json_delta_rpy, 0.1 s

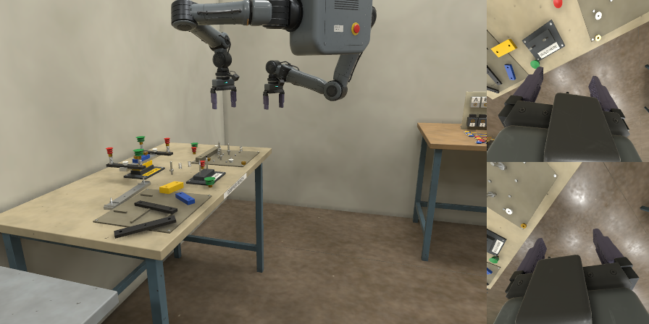R 457 -77 279, 0 0 -100, 0 -100 0, 94. L 365 291 326, 0 0 -100, -2 -100 0, 91. Base. Camera -1112 1159 544, 80 -53 -28, -55 -83 -3

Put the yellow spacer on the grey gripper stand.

{"left": {"position": {"x": -3.1, "y": 13.8, "z": -10.9}, "rotation": {"roll": 0.0, "pitch": 0.0, "yaw": -2.4}, "grip": 0.70}}
